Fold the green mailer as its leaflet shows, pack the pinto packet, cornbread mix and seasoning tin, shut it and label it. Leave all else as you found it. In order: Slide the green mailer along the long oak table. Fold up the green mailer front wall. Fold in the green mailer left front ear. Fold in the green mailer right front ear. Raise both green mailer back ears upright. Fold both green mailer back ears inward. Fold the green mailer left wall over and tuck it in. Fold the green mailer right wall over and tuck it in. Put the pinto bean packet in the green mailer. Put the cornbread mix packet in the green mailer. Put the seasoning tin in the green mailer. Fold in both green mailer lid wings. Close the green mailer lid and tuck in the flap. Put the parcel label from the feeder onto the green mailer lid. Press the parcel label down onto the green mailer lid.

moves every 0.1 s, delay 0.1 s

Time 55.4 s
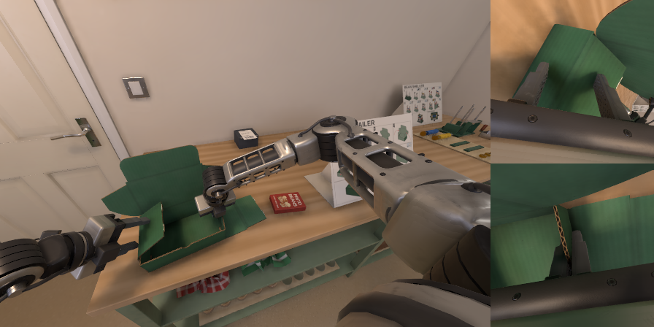C535 R474619340485595529589500545003e549541330 L431603315521574563557438553060e378547221 E471535

L504504508495509522500
R501510501 L501503504498504508500
hold
hold
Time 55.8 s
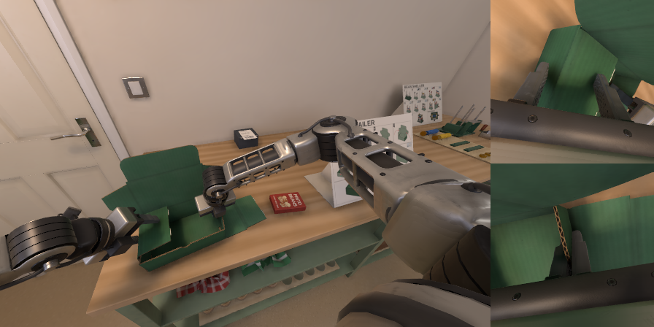C535 R474619340485595529589500545003e549541330 L432603316514578560568448551060e380545228 E471535

hold
hold
R501505501
R501500501498500499513
R501499500
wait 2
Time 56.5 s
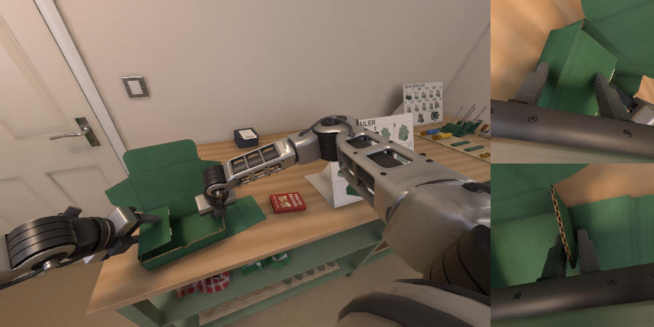C535 R474618339486595528589500545016e550541329 L432603316515578560568448551061e380544227 E471535

R500498501
R501489498
R503478494
R505467491e508479501
